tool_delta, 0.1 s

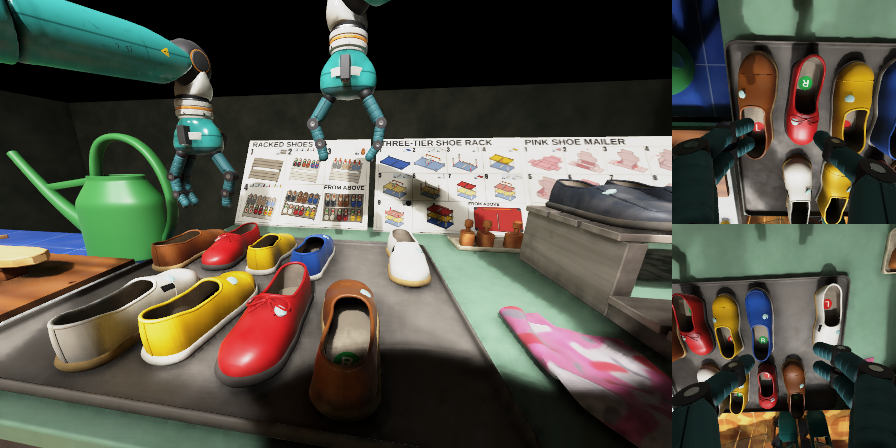R 19 -12 437, 0 100 0, 99 0 -14, 64, tips 0 -41 146, 12 40 147, -12 40 147. L -255 77 473, 0 100 0, 98 0 -18, 64, tips 0 41 145, 12 -40 146, -12 -40 147. Base. Head 0 15. Camera 203, 0 26 97, 100 0 0

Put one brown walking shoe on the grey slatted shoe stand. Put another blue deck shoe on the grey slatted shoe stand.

R500501500500500500499t500500500i500500500m500499500 L500501500500500500501t500501500i500500500m500500500 B503519504
